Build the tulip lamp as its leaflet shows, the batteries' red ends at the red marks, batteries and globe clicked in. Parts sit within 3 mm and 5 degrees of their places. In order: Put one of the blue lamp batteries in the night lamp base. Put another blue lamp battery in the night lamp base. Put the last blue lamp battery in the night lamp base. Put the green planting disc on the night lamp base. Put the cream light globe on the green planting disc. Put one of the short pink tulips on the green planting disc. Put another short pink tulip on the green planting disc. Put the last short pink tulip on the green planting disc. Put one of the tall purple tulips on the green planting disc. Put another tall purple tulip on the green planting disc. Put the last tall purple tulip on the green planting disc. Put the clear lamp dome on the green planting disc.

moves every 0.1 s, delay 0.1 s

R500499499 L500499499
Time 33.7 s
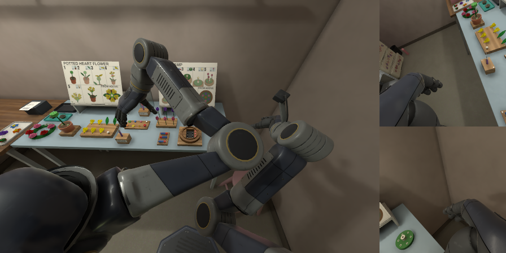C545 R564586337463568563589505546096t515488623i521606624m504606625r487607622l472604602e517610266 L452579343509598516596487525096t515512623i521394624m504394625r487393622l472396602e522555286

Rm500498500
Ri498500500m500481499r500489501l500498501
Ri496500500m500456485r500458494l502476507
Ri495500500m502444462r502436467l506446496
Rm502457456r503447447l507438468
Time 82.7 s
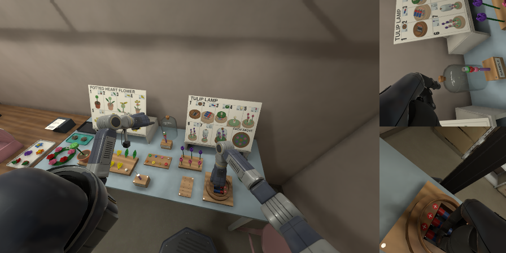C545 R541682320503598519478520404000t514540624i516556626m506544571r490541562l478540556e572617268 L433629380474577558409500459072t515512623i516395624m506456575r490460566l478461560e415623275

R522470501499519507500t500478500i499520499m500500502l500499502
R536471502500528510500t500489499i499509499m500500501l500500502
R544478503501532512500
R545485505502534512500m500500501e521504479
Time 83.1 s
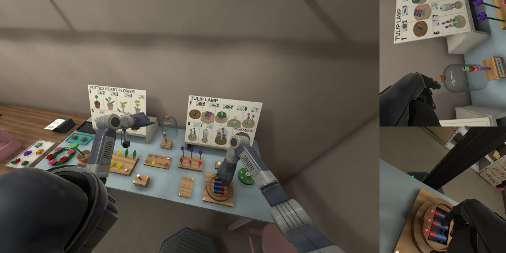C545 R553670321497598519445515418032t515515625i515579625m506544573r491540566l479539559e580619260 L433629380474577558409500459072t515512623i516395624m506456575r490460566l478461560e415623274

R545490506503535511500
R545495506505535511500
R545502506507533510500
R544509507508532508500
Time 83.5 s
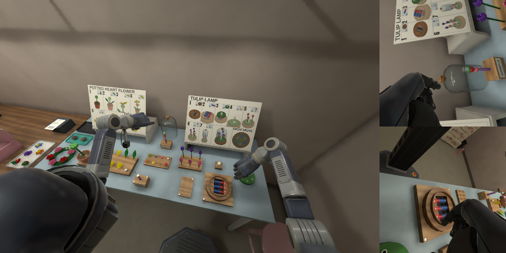C545 R573666324492596528409505458033t515514624i515579625m506544574r491540566l479539560e585622249 L433629380474577558409500459072t515512623i516395624m506456575r490460566l478461560e415623274

R536515507507526506500
R522519505505518504500
R510516503503510501500
R503508501
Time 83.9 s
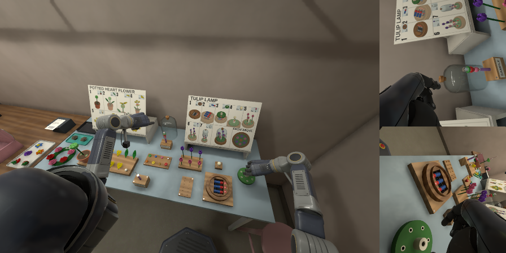C545 R586673327496592539400499492033t515513624i515579625m506544574r491540566l479539560e584625245 L433629380474577558409500459072t515512623i516395624m506456575r490460566l478461560e415623275

hold
R499500499501500500500
hold
R500499499500500500500
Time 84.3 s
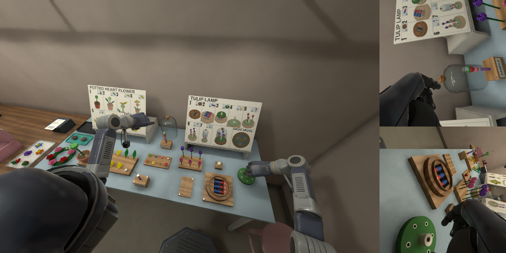C545 R586674328497592540400499493033t515513624i515579625m506544574r491540566l479539560e583625244 L433629380474577558409500459072t515512623i516395624m506456575r490460566l478461560e415623274

R500505500t500506500i500495500
R499515503
R499521504i500495500
R500520504t500504500i500495500
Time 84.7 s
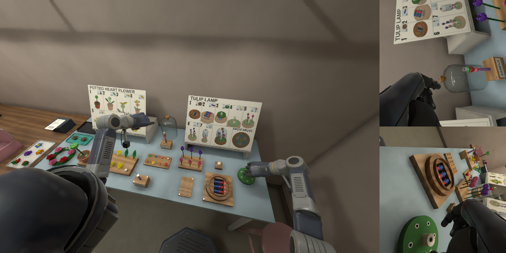C545 R586679329497592539400499493026t515518625i515576625m506544574r491540566l479539560e583625246 L433629380474577558409500459072t515512623i516395624m506456575r490460566l478461560e415623274

R500514503t500504500i500495500
R500506501t500504500i500495500
R500501499t500504500i500495500
Rt500505500i500495500
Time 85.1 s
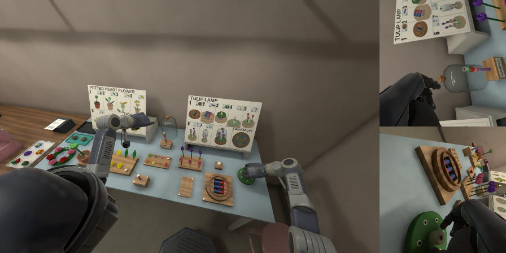C545 R586684330497592540400499493020t515522625i515570625m506544574r491540566l479539560e584624247 L433629380474577558409500459072t515512623i516395624m506456575r490460566l478461560e415623274

Rt500505500i500495500
Rt500505500i500495500
Rt500505500i501494500
Rt500505500i501494500
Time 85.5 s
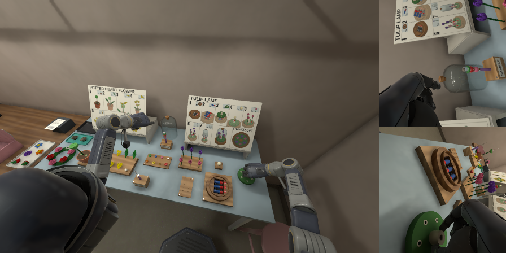C545 R586684330497592540400499493012t515528625i515565626m506544574r491540566l479539560e584624248 L433629380474577558409500459072t515512623i516395624m506456575r490460566l478461560e415623274

Rt500504499i500496499
Rt500512496i501488496m500500498r499501498l500501498
Rt502519493i503481492m500500497r500500497l501500497
Rt502522493i504479492
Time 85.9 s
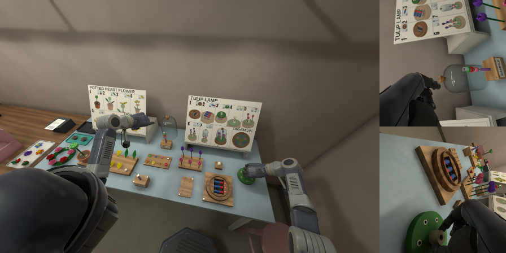C545 R586684330497592540400499493009t515529624i515563625m506544573r490540565l479539559e584624248 L433629380474577558409500459072t515512623i516395624m506456575r490460566l478461560e415623274

Rm500500497r500500497l501500497
Rt502522493m500500497r500500497
R500498499m500500497l500500498
R500497499m500500497r500500497l500500498
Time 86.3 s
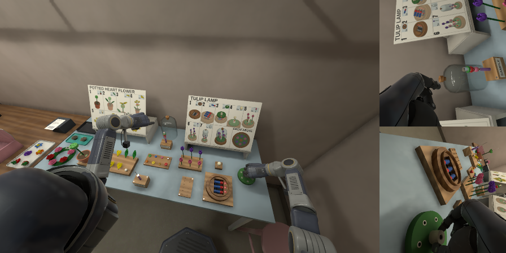C545 R586684330497592540400499493008t515529624i517562625m506544569r490540561l479539556e584624247 L433629380474577558409500459072t515512623i516395624m506456575r490460566l478461560e415623274

R498491498
R494479496t503522493m500500497r500501497l500501498
R484471492
R470468487m500500497l500501498
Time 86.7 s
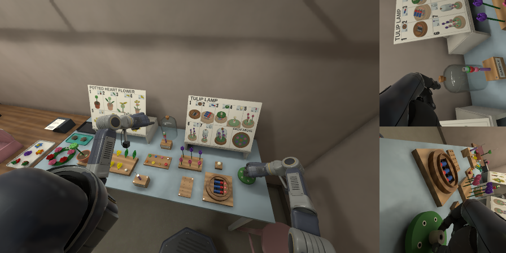C545 R584677329497592540400500493008t515529624i517562625m506544566r491540558l479540553e582626244 L433629380474577558409500459072t515512623i516395624m506456575r490460566l478461560e415623274

R460471483500499500500m500500497r499501498
R455475482
R453481482
R452487481t504522493m500501499r500502499l500501499
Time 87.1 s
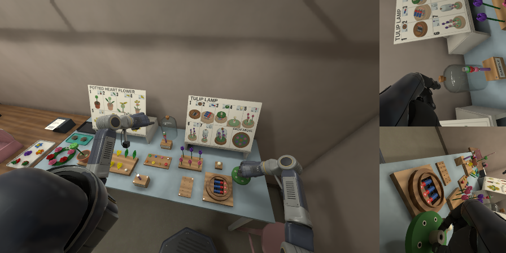C545 R566666323497592540400500492008t515530624i517562625m507544563r490541556l478541552e572632236 L433629380474577558409500459072t515512623i516395624m506456575r490460566l478461560e415623275

R451494480500499500500
R452501481
R461509484
R476516489
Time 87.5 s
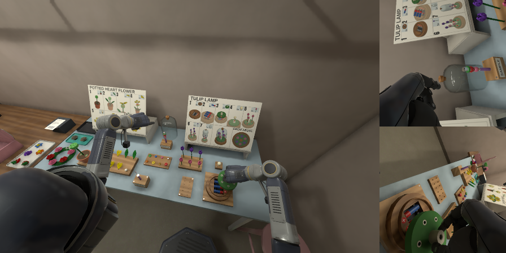C545 R545664315497592540400500492009t516530624i517562625m506545562r490543556l478542551e562635227 L433629380474577558409500459072t515512623i516395624m506456575r490460566l478461560e415623275

R489515494
R497508498
R501502499
hold
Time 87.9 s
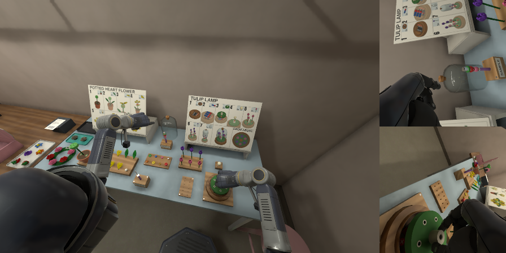C545 R540669313497592540400500492009t516530624i517562625m506545562r490543556l478542551e560635225 L433629380474577558409500459072t515512623i516395624m506456575r490460566l478461560e415623275

hold
R500503499500502501500
R500507500501504502500
R500508500501504501500
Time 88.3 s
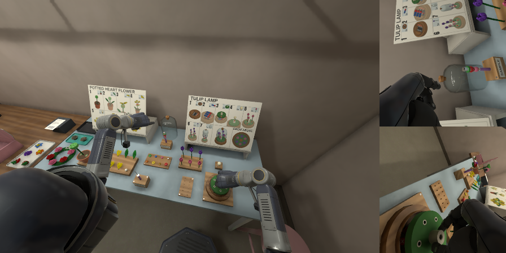C545 R540671313497592540400499494009t516530624i517562625m506545562r490543556l478542551e559636224 L433629380474577558409500459072t515512623i516395624m506456575r490460566l478461560e415623275

R501507499
R500507498
R500507499
R501504499
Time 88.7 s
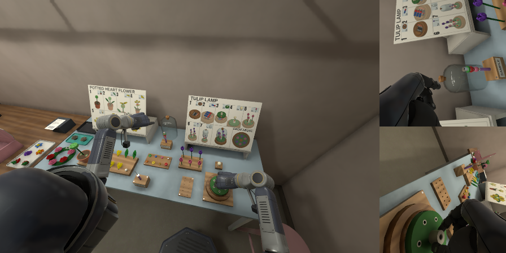C545 R540674314497591541400499496009t516530624i517562625m506545562r490543556l478542551e558636223 L433629380474577558409500459072t515512623i516395624m506456575r490460566l478461560e415623275

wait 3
R500500499t502511497i501490497
Rt500499500i500499500
Rt500498500i500501500
Rt500497500i500503500
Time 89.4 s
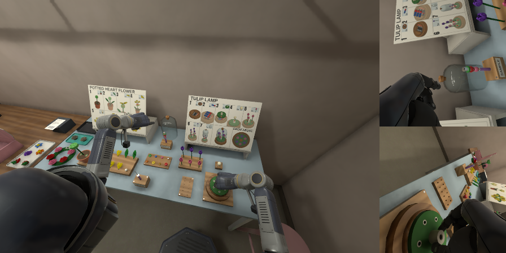C545 R540675314497591541400499496012t516527625i517563626m507545562r490543556l478542551e558636223 L433629380474577558409500459072t515512623i516395624m506456575r490460566l478461560e415623275

Rt500497500i500504500
R501499499t500495500i500507500m500499503r500499502l500499501
R501490499i499506500m500499506r500497503l501497503
R501480501r500498506l501498505
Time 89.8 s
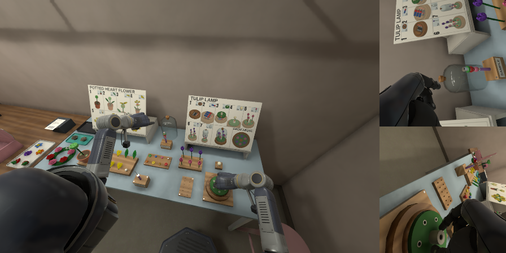C545 R540673314497591541400499496019t516523625i516570626m507544565r490542557l478540552e558636223 L433629380474577558409500459072t515512623i516395624m506456575r490460566l478461560e415623275

R502474509499499500500m500500506r500499504
R504474520497499500500t499500500i499500500m500500506r500500503l500500502
R506483533496499500500m500500505r500500502l500501503
R508493542496498500500m500500502r500500502e533483548
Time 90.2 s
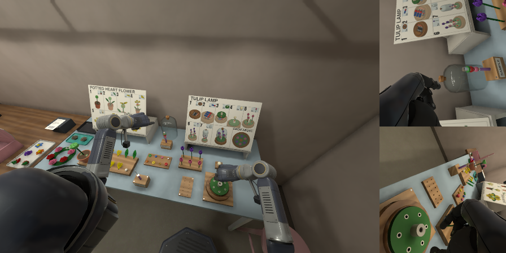C545 R542664323497593537400499495020t515522625i515571626m507544572r490541562l478539556e567633235 L433629380474577558409500459072t515512623i516395624m506456575r490460566l478461560e415623275

R509503545496498500500m500500502r500500502
R509511544496499499500r500500502l500500502
R507520539496499499500r500500502
R506526532497499500500r500500502
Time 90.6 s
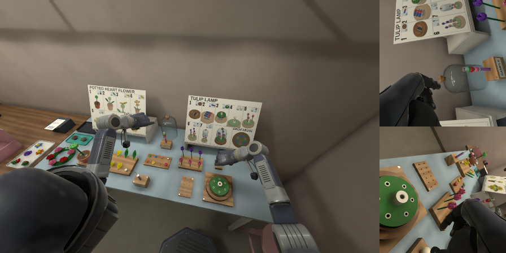C545 R545669341498595530400500493020t515522625i515571626m507544574r490541564l478540559e576623256 L433629380474577558409500459072t515512623i516395624m506456575r490460566l478461560e415623274

R504527520498499500500l501499501
R502526509
R501522502
R501516499
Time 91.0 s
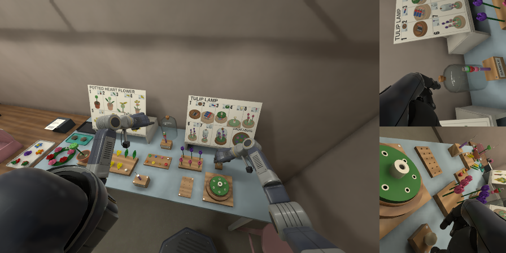C545 R547680348497596527400500492020t515522625i515571626m507544574r490540566l479539560e574618264 L433629380474577558409500459072t515512623i516395624m506456575r490460566l478461560e415623274

R501508498
hold
R500500499
hold
hold
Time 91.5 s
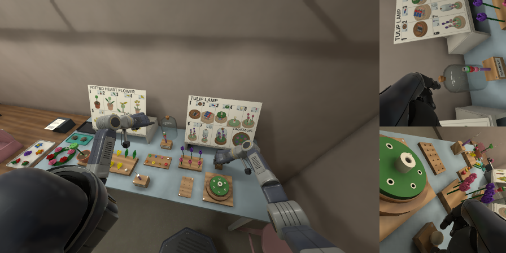C545 R547682348497596528400500492020t515522625i515571626m507544574r490540566l479539560e574618265 L433629380474577558409500459072t515512623i516395624m506456575r490460566l478461560e415623274

R501500498t500505500i500495500
R502501497
Rt500505500i500494500
Rt500505500i500494500
Rt500505500i500494500
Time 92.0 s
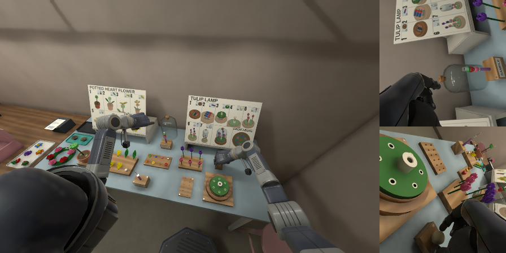C545 R547683347497596528400500492012t515527625i515566626m507544574r490540566l479539560e574619264 L433629380474577558409500459072t515512623i516395624m506456575r490460566l478461560e415623274

Rt500505500i501494500
Rt501512497i502487496m500500499r500500499l500500499
Rt503525490i505474489m500500497r500500497l500500497
R501498498t505536483i507465482
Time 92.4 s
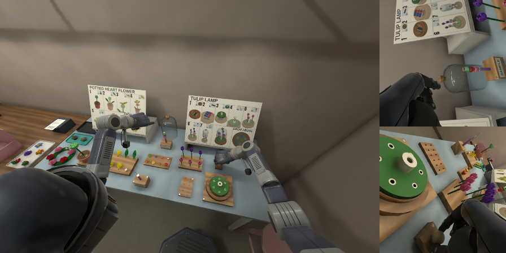C545 R547682347497596528400500492009t515529625i515563626m507544574r490540565l479539560e574619264 L433629380474577558409500459072t515512623i516395624m506456575r490460566l478461560e415623274

R501496498i505467482m500500497r500500497l501500497
R501489498t507535484i502465481m500500497r500500497l501501497
R500480497i505465482m500500497
R499471489m500500497r500500497l500500498
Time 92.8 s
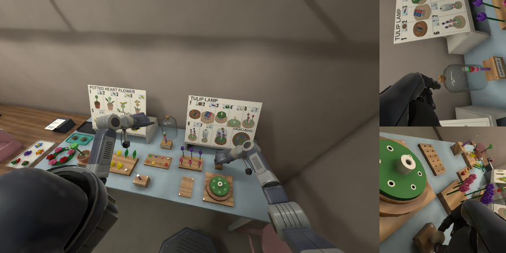C545 R547679347497596528400500492007t513530624i516562625m507544570r490540561l479540556e575619263 L433629380474577558409500459072t515512623i516395624m506456575r490460566l478461560e415623274

R497466481t508536483m500500497r500500497l500500498
R496467471
R494470462m500500497r500501498l500501498
R493476457
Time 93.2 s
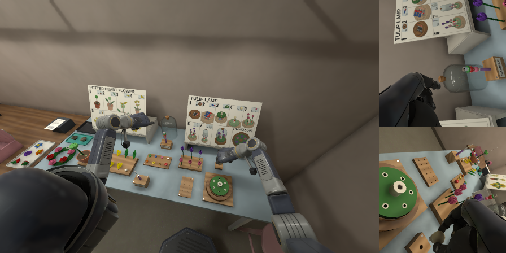C545 R545665338497596528400500492007t514531624i516562625m507544567r491540558l479540553e575626252 L433629380474577558409500459072t515512623i516395624m506456575r490460566l478461560e415623274

R492483455m500500497r499501498l500501498
R493493456499499500500
R494503459
R495513472m500501499r500502499l500501499
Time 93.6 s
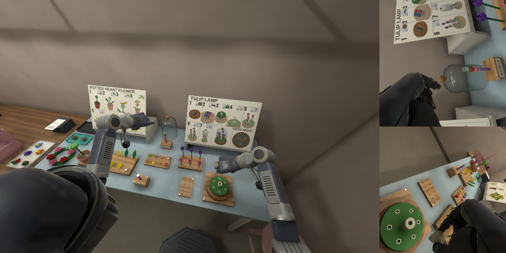C545 R542659319497596528400500491007t514531624i516562625m507544563r490541556l478541551e569633236 L433629380474577558409500459072t515512623i516395624m506456575r490460566l478461560e415623275

R497517486
R499512494
hold
hold
